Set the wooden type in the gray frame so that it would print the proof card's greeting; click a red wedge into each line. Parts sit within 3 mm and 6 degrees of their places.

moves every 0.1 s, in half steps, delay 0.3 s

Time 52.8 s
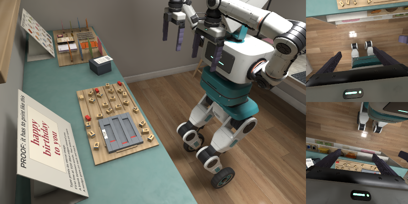C539 R529614513500600500545500411128e538563586 L563613463500600500454500589128e614559409

hold
B504500505
B514500517
B527501533
B539502547
R496502494 L498502496 B548502558
B553503566
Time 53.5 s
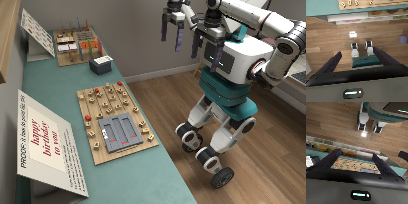C539 R526614508500600499548500412128e534563583 L561612460500600500451500587128e614558408

L500500498 B555503568
B553503565
B548503559
B539503549
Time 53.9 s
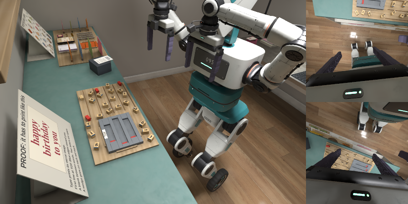C539 R511614483500600500561500421128e506563556 L554613441500600500438500579128e614559397

B528501535
R502498504 B514500519
hold
R502498506
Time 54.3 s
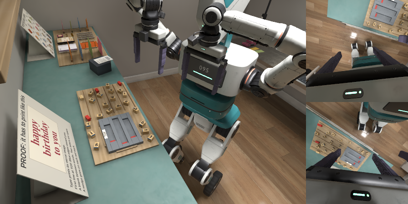C539 R500614449500600500575500434128e482563523 L549613416500600501424500565128e617559386

L500500502
hold
hold
hold
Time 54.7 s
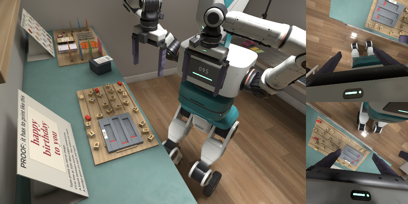C539 R499614447500600500577500436128e478563517 L550613414500600500423500564128e618559385

hold
L508500494
L519500487
L544500470
L568500453e571522476
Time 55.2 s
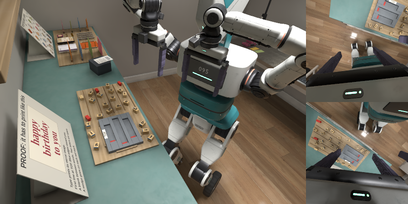C539 R499614447500600500577500436128e478563517 L550613414500600500423500564128e618559385

L587500442e589532475
L595498437e593542475
L595500435e591548477
L595500435e585552482
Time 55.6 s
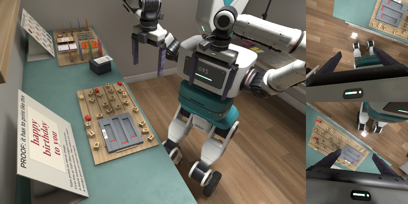C539 R499614447500600500577500436128e478563517 L558613408500600500423500564128e627562381

L591500441e575552490
L579500448e562548495
L554500463
L529500479
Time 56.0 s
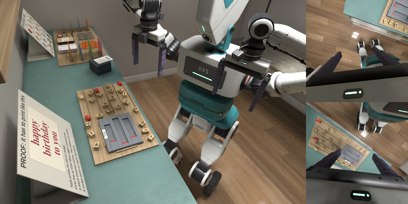C539 R499614447500600500577500436128e478563517 L579613394499600501423499564128e648572376

L510498493
hold
hold
hold
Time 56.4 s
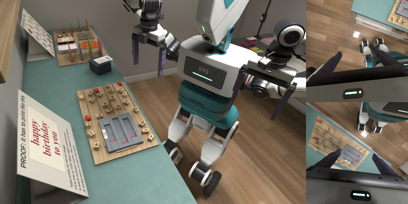C539 R499614447500600500577500436128e478563517 L591613385499600501423499564128e658581375

hold
R500500500500502500500
R498502500500506500500
R496504500500510500500
R494504500500514498500e492508502
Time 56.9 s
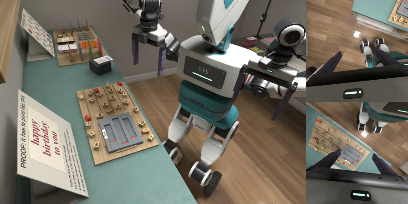C539 R499614447500600500577500436128e478563517 L592613385500600500423500564128e657580375

R494504500498518498500
R492506500498522498500e488512501
R492508502500526498500e484514499
R490510501500528498500e484516499
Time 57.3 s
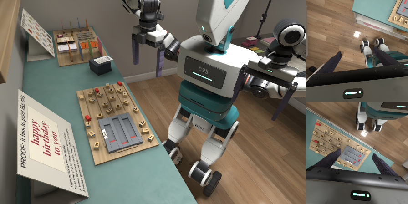C539 R498615447501600500571499429128e478564517 L592613385500600500423500564128e657580375

R486512501500532498500e486516503
R486512501500538498500e486518503
R486514501500542496500e484520503
R484514501500544496500e482522505
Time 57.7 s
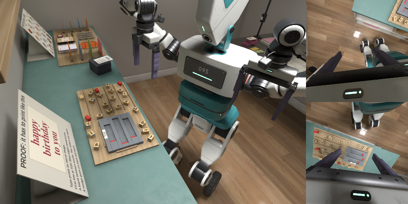C539 R496616447502600499555498416128e475566518 L592613385500600500423500564128e657580375

R482516501500548496500e482524505
R480518501500552496500e482524507
R480518503500554496500e482526507
R480520503500558496500e482528507
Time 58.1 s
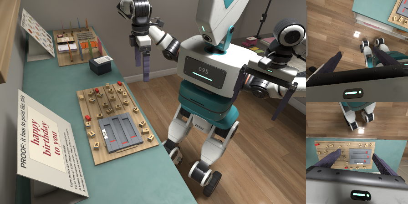C539 R493619447504600498525497403128e471571519 L592613385500600500423500564128e657580375

R478522503502562494500e482530509
R478522505502564494500e484530509
R476522507502566494500e483532511
R476524507502568494500e483534513
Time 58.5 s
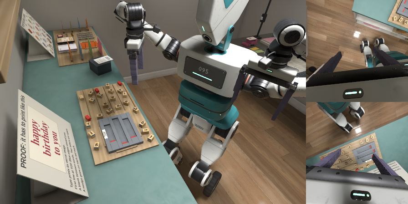C539 R488624448506600496482497402128e467577520 L592613385500600500423500564128e657580375

R476526507504572494500e485534513
R474526509504574494500e487534513
R473526511504574494500e487536515
R473528513504576494500e489534517 L500500500
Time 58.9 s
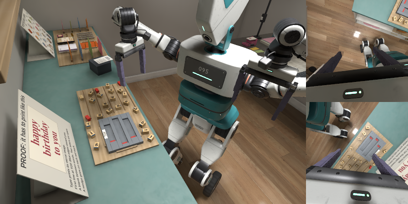C539 R483629449509599494436501424128e464584523 L592613385500600500423500564128e657580375

R471530513506578492500e491534518
R471530513506580492500e493534520
R473530515506580494500e493536520
R473530519506580494500e497530522
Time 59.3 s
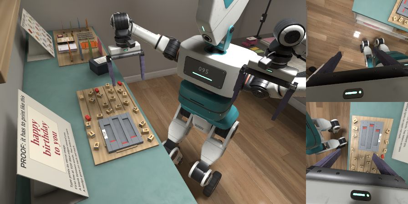C539 R477635452510599492404507471128e461591527 L592613385500600500423500564128e657580375

R471530521508582494500e499528524
R471530521508582494500e499530522
R473530521508580494500e499532522
R475530525508578494500e503526524
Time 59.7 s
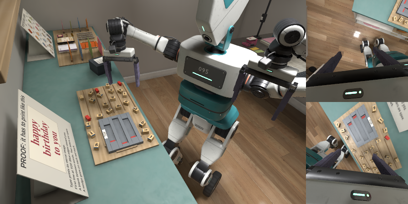C539 R471642455510599491406512532128e460599531 L592613385500600500423500564128e657580375

R475528525508578496500e505524528
R475528525508578496500e505526526
R477526527508576496500e505524522
R476526529508574496500e507522524
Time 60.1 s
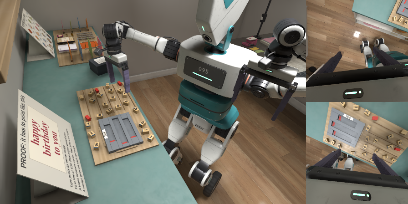C539 R465648461509599491442512581128e460605537 L592613385500600500423500564128e657580375

R478524529506572498500e509520524
R478524529506568498500
R480522529506566498500
R480522529508564498500
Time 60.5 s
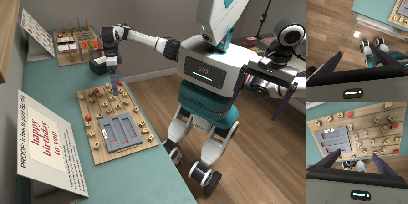C539 R460654467507599492497508600128e461610542 L592613385500600500423500564128e657580375

R483520527508560500500
R485518527506558500500
R485516527506554500500
R487514525506550500500
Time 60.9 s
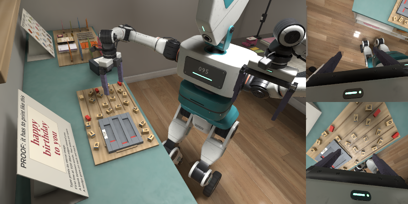C539 R455659473505600494545503589128e463614547 L592613385500600500423500564128e657580375

R489512523504546502500
R489512523504540502500
R491510522504536502500
R491508518504532502500
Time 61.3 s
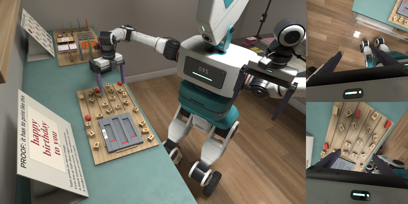C539 R452663479503600497577500564128e466616551 L592613385500600500423500564128e657580375

R493508516502528500500
R493506514502524500500
R495504512502518502500
R498504508502514502500
